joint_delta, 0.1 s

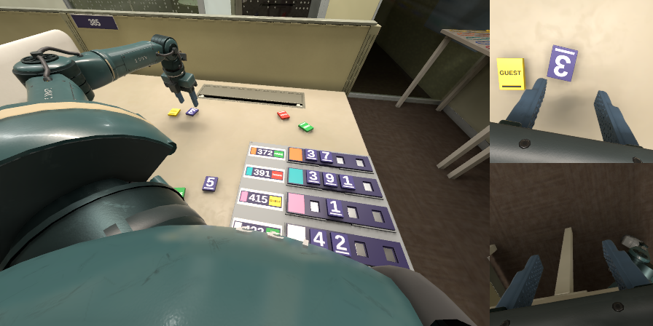R joints 95 45 -97 76 -86 88 -91, 551 -296 111, 1 -1 -100, -85 -53 0, 72. L joints 81 86 -85 69 -92 73 4, 416 661 79, 20 10 -97, 35 -94 -3, 58. Torso joints 282. Base. Head 42 49. Camera 87 52 457, 48 44 -76, 67 -74 0

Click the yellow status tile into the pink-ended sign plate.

L480510503419530471475500 B500500500 E499500
